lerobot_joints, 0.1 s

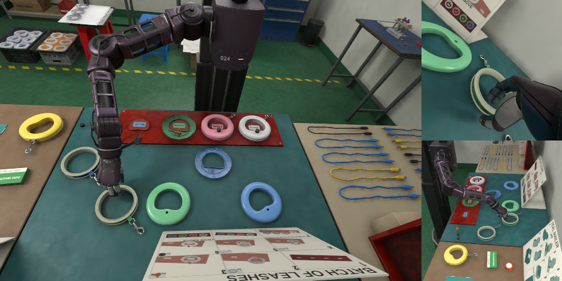R joints 63 67 -84 82 65 -35 28, 542 -389 21, 0 0 -100, 100 -2 0, 28, tips 13 20 104, 20 60 105, 5 60 106, -8 34 55, -18 33 50. Torso joints 648. Base. Camera 854 -172 648, -63 11 -77, 6 99 10
{"j1.pos": 62.6, "j2.pos": 67.1, "j3.pos": -84.0, "j4.pos": 81.6, "j5.pos": 64.7, "j6.pos": -34.6, "j7.pos": 27.5, "grip.pos": 34, "thumb_x.pos": 12.8, "thumb_y.pos": 19.6, "thumb_z.pos": 104.2, "index_x.pos": 19.8, "index_y.pos": 59.6, "index_z.pos": 105.4, "middle_x.pos": 5.4, "middle_y.pos": 60.2, "middle_z.pos": 105.5, "ring_x.pos": -8.2, "ring_y.pos": 33.6, "ring_z.pos": 55.4, "little_x.pos": -17.9, "little_y.pos": 33.1, "little_z.pos": 50.1, "t1.pos": 648.4, "forward.pos": 0.0, "left.pos": 0.0, "turn_left.pos": 0.0}

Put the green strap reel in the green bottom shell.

{"j1.pos": 62.6, "j2.pos": 67.2, "j3.pos": -83.9, "j4.pos": 81.7, "j5.pos": 64.6, "j6.pos": -34.6, "j7.pos": 27.6, "grip.pos": 28, "thumb_x.pos": 12.8, "thumb_y.pos": 23.6, "thumb_z.pos": 104.2, "index_x.pos": 19.8, "index_y.pos": 54.6, "index_z.pos": 105.4, "middle_x.pos": 5.4, "middle_y.pos": 54.2, "middle_z.pos": 105.5, "ring_x.pos": -8.2, "ring_y.pos": 34.3, "ring_z.pos": 54.6, "little_x.pos": -17.3, "little_y.pos": 33.1, "little_z.pos": 49.6, "t1.pos": 648.4, "forward.pos": 0.0, "left.pos": 0.0, "turn_left.pos": 0.0}
